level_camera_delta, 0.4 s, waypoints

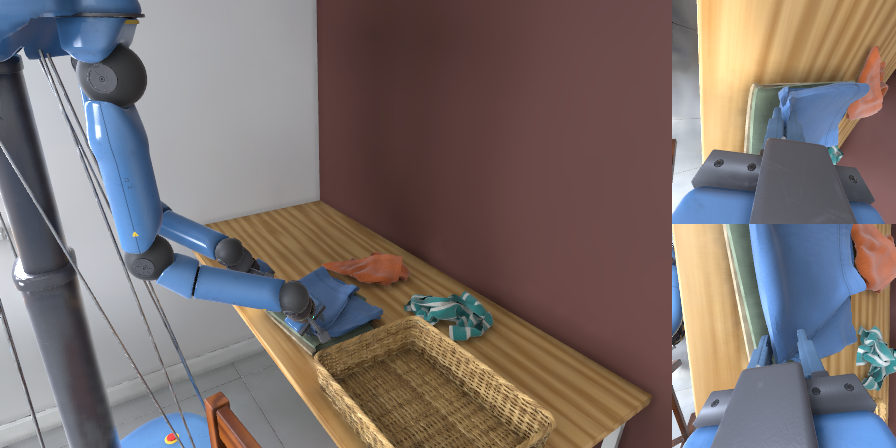R -62 738 1036, 17 76 62, 64 -57 53, 38. L -189 741 1190, 44 82 36, 64 -57 52, 8. Base. Camera 805, 0 39 92, 100 0 0

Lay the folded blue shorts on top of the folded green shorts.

R470495476491502511503 L471495477491501511534 B500500500
